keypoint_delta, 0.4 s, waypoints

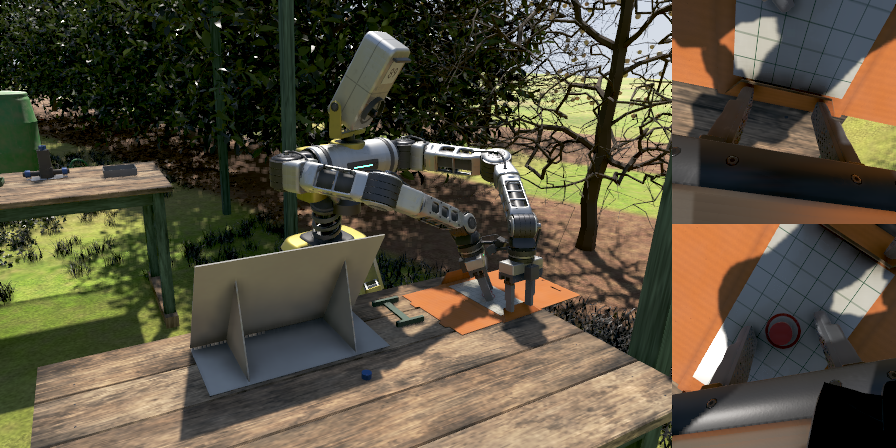R 431 627 1296, 41 91 -11, -27 0 -96, 59. L 484 616 1200, 5 99 -9, 87 0 50, 60. Base. Camera 647, 0 32 95, 100 -1 0

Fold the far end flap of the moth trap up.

R501508499499500501500500501 L499511502499499502499499502 B500500500
